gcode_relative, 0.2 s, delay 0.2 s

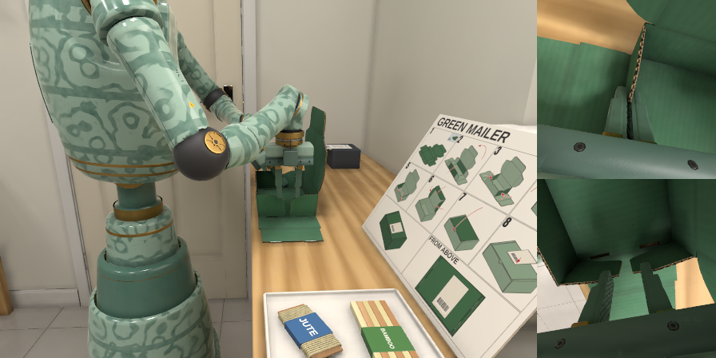R 380 -149 71, 1 0 -100, 99 -14 1, 32. L 419 73 29, 57 -8 -82, -13 -99 1, 3. Base. Camera 188 -922 346, 17 94 -29, 98 -18 0

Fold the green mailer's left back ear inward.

T1 G91 G1 X0.0 Y0.0 Z0.0 A0.0 B0.0 C0.0 S34.0
T2 G91 G1 X0.0 Y0.0 Z0.0 A0.0 B0.0 C0.0 S0.0
